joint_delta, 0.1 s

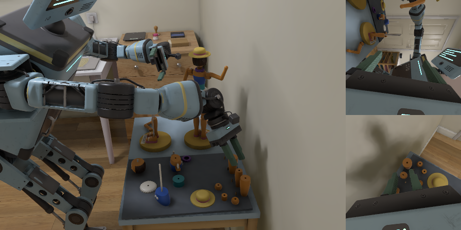R joints 123 19 -112 58 67 -69 90, 740 -262 122, 42 -38 -83, -66 -75 0, 31. L joints 53 61 -21 97 149 -81 -5, 442 271 243, -12 -99 -6, -22 -4 97, 110. Torso joints 351. Base. Camera 595 -1066 741, -6 87 -49, 100 4 -5

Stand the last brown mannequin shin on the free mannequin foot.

R477486502469489520497500 L499500500500500500500500
